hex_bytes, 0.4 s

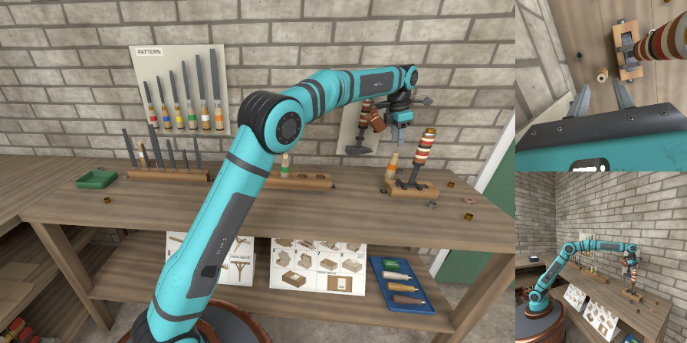R 523 331 809, 24 97 -3, -10 0 -99, 42. Camera 507, -1 49 87, 100 1 0

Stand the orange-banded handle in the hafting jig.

8018048078008008009F0
